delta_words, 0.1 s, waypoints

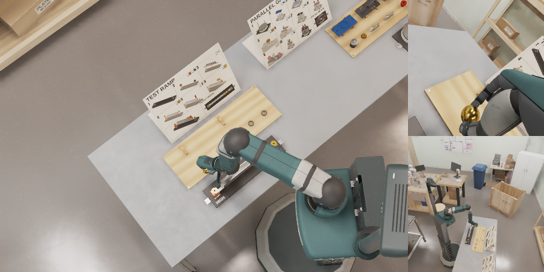R -162 2258 602, -4 100 -5, -84 -1 54, 16, tips 15 23 124, 15 65 125, 7 45 63. Base. Camera 2363, -7 95 32, 100 8 0

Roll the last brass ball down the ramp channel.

R right 37 up 11 near 18 tipnear 2 cw 3 tipleft 1 close 14t501513497i502489497m500500500 B500500501
